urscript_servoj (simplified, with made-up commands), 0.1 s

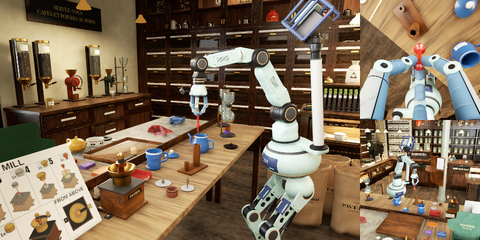R joints -4 18 74 0 78 123, 524 34 294, 1 1 -100, -49 -87 -2, 8, tips 0 -13 146, 9 5 147, -10 6 146. Torso joints 240. Base. Camera 991 1306 536, -27 -94 -20, -96 28 0
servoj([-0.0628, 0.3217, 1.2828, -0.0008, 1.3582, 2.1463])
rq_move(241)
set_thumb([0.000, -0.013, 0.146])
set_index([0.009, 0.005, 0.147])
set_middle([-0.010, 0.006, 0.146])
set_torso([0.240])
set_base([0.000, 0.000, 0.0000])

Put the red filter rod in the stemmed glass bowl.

servoj([0.0082, 0.2049, 1.4139, 0.0095, 1.3510, 2.0745])
rq_move(255)
set_thumb([0.000, 0.001, 0.138])
set_index([-0.009, -0.006, 0.135])
set_middle([0.006, -0.004, 0.134])
